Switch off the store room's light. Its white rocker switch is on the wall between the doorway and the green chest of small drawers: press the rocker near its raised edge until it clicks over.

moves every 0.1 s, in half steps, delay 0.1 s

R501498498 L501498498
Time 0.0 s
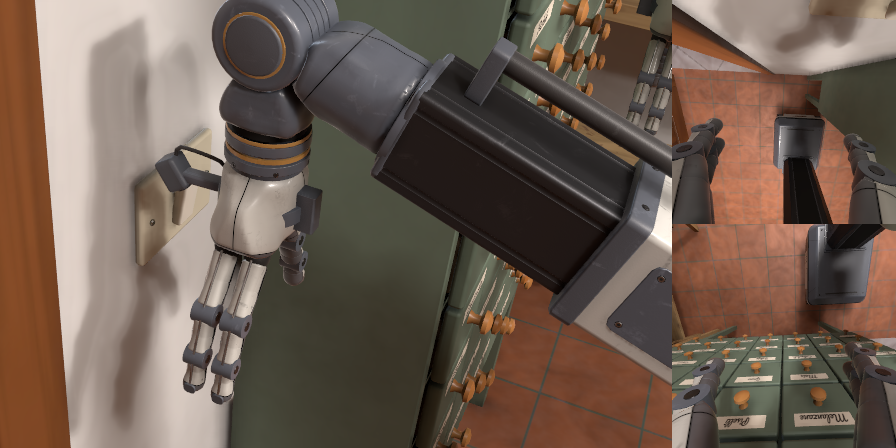C534 R612618513500600500462501407126t500425646i512574647m488574647e620568491 L498618392500600500538500593126t500575645i512426647m488426647e520566382

R501498498 L503496499501498504500
L500494500503492511500
L502490501504488518500
L502486501505484525500
R503498499 L502480501505482529500
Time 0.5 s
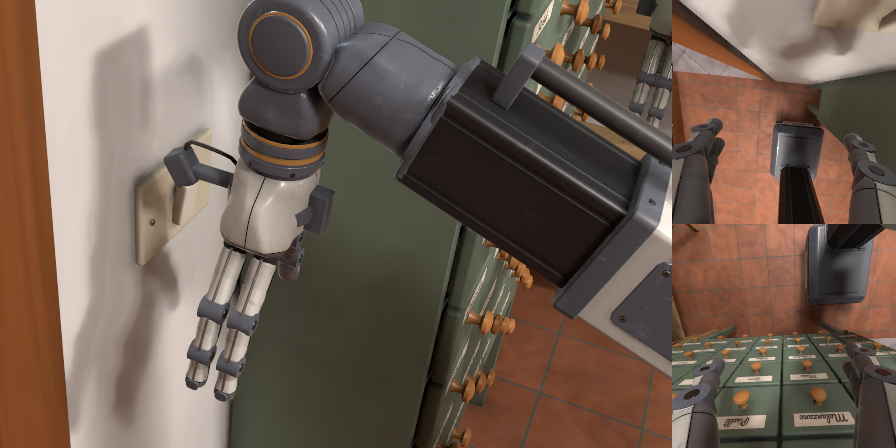C534 R612618513500600500462501407126t500425646i512574647m488574647e620568491 L498617392488599502530502595126t500575645i512426647m488426647e527565381

L500478500507480530500
L500476500508480532500
L500474500508480532500
L500474500506480532500
L497472501506480532500
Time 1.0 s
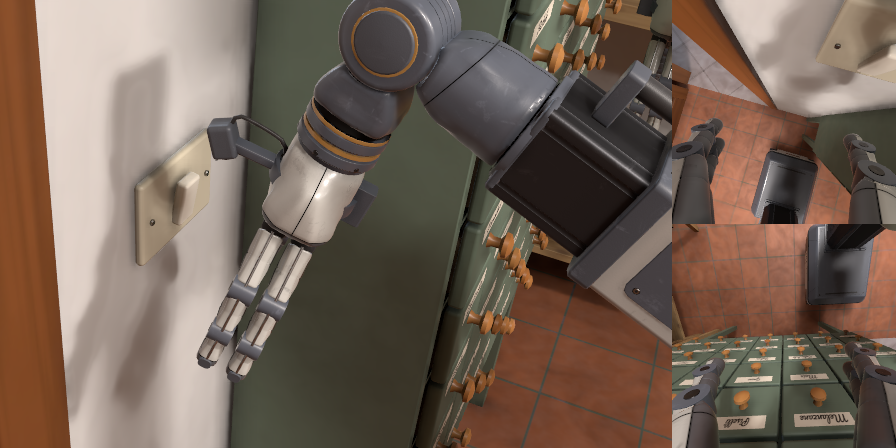C534 R612618513500600500462501407126t500425646i512574647m488574647e620568491 L497611393461592503512501599126t500575645i512426647m488426647e541565380

L497472501506480532500
L500472500506482527500
L501476498505486523500
L499480497503488518500
L501488498503492511500
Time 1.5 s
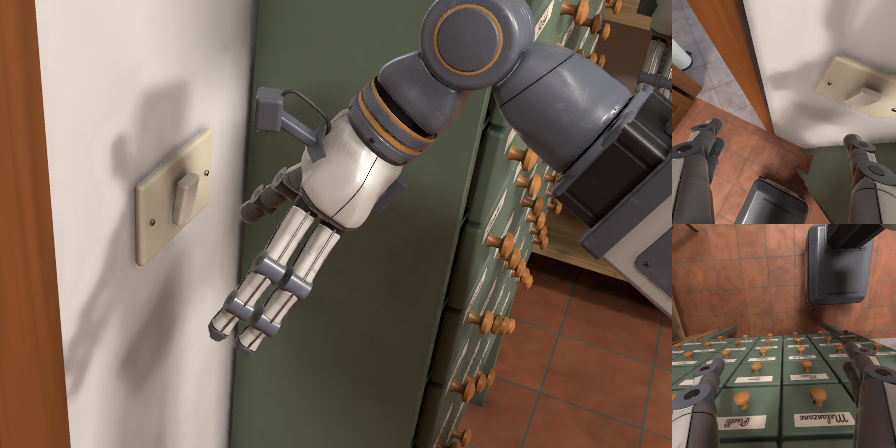C534 R612618513500600500462501407126t500425646i512574647m488574647e620568491 L496605393441581500497498600126t500575645i512426647m488426647e552566381

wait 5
L501498498
hold
hold
L489500503503500505500
L475502506505500510500
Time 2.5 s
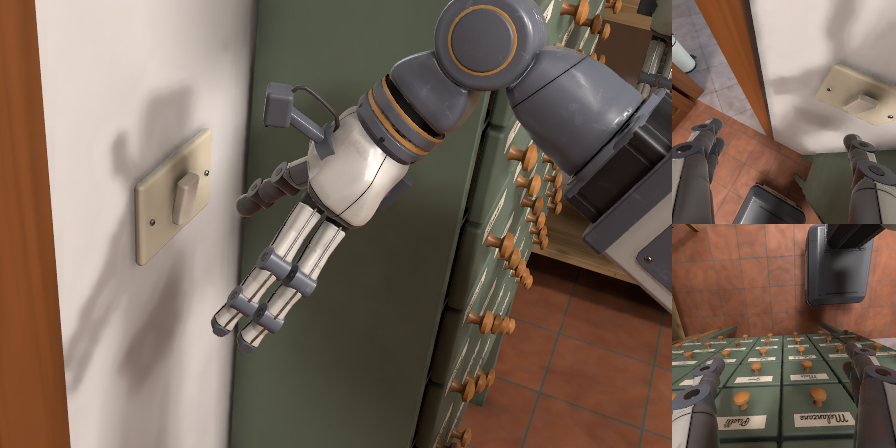C534 R612618513500600500462500407126t500425646i512574647m488574647e620568491 L495604393439579500496496600126t500575645i512426647m488426647e552567381

L465504510508502515500
L465504512510502516500
L470504509506500513500
L474502508504500508500
L479500508503500505500
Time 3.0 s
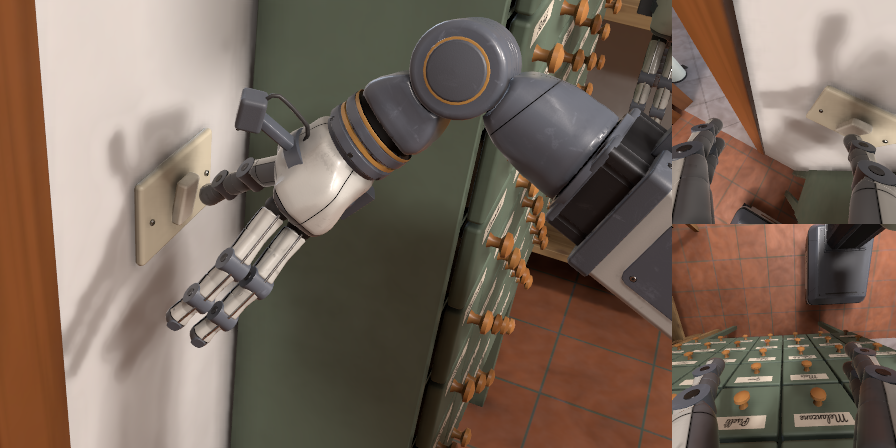C534 R612618513500600500462500407126t500425646i512574647m488574647e620568491 L486605396431572505497491600126t500575645i512426647m488426647e549571381

L484498505
L484498505
L484498505
hold
hold
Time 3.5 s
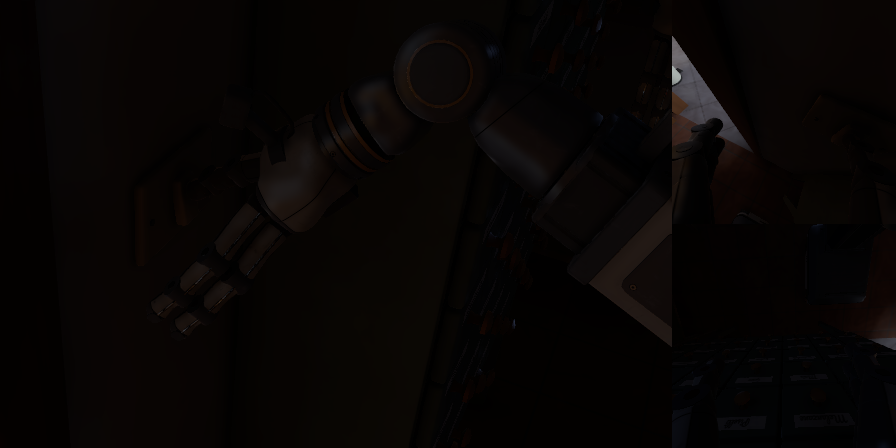C534 R613618513500600501462500407126t500425646i512574647m488574647e620568491 L484605397430571507500490600126t500573646i512426647m488426647e547571381

Lt500502499
Lt500503499
L491500501
L511500493499492497500
L535496484497492495500t500504499
L561490476490494484500t500501499
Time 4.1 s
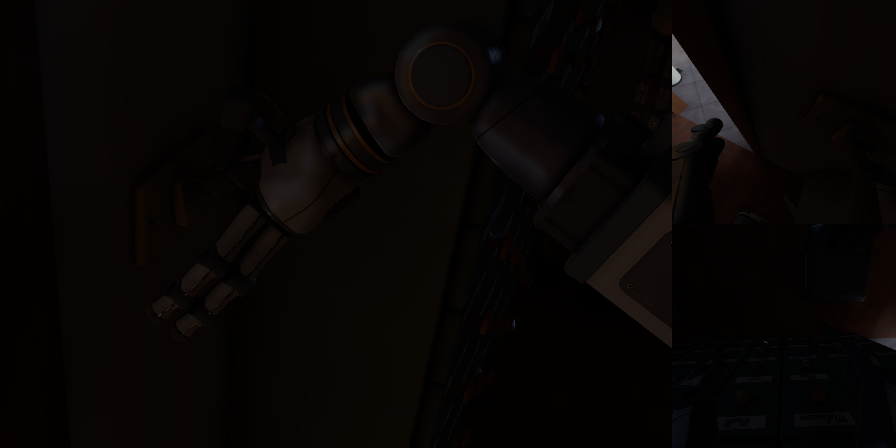C534 R612618513500600500462501407126t500425646i512574647m488574647e620568491 L487605396431572506499491600126t500576645i512426647m488426647e550571380

L575484472485496474500t500499500
L580482469483496469500
R500498500 L580482469483496469500
L569484474485498474500
L552488481488498479500
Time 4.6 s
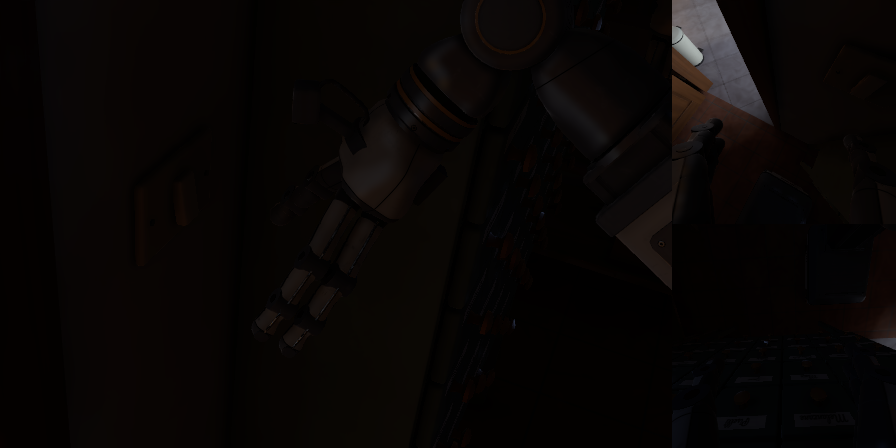C534 R612618513500600500462501407126t500425646i512574647m488574647e620568492 L506602388449586494496505600126t500575645i512426647m488426647e556562380

L530492487
hold
hold
hold
hold
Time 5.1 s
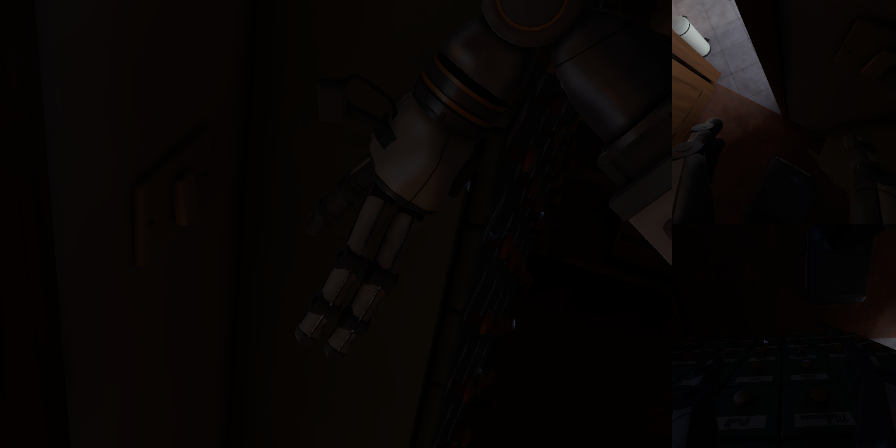C534 R612618513500600500462500407126t500425646i512574647m488574647e620568492 L510601387453588491495508600126t500575645i512426647m488426647e557560380

hold
hold
R501498498
hold
hold
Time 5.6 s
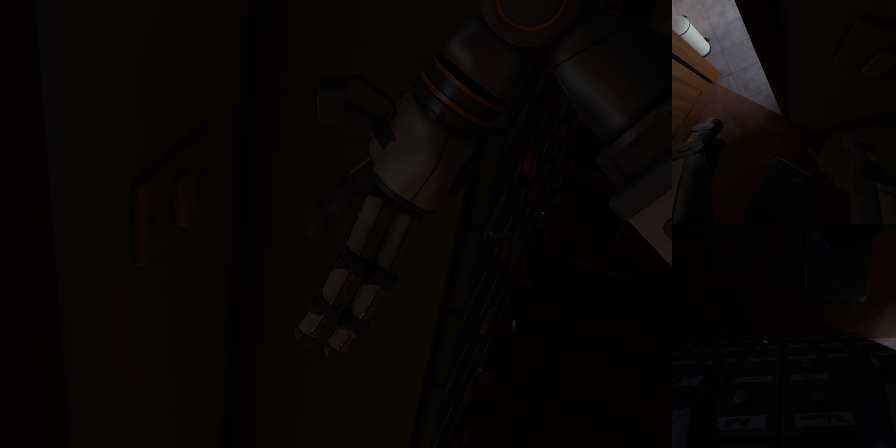C534 R612618513500600500462500407126t500425646i512574647m488574647e620568492 L510601387453588491495508600126t500575645i512426647m488426647e557560381

done
